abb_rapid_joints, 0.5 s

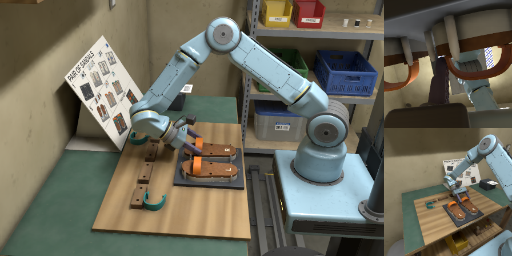R joints 18 52 33 96 -49 114 -15, 447 32 62, -82 -1 -57, 0 -100 1, 65. Torso joints 509. Camera 412 987 718, 5 -86 -52, -100 -6 2
MoveAbsJ [17.6,51.8,32.8,96.5,-49.3,114.4,-14.7], vmax, fine, tool0;
g_MoveTo 64.5;
Set_torso [509.1];

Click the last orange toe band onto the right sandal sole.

MoveAbsJ [17.6,52.8,32.7,96.4,-48.9,112.8,-14.2], vmax, fine, tool0;
g_MoveTo 53.0;
